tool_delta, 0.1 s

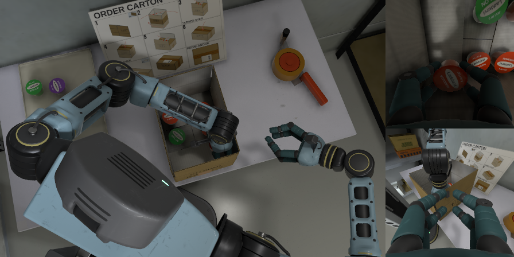R 217 960 229, -81 41 41, 45 0 89, 10, tips 19 -13 132, 19 13 131, -19 13 131, -19 -13 131. L 80 1159 254, -1 100 0, -27 0 96, 31, tips 19 24 130, 19 -23 130, -19 -22 130, -19 23 130. Base. Camera 1250, 0 97 26, 100 0 0

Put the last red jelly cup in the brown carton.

R500500500500500500501t500500500i500500500m500500500r500500500 L501502547500499500485t500495499i500510497m500508498r500490497 B500500500
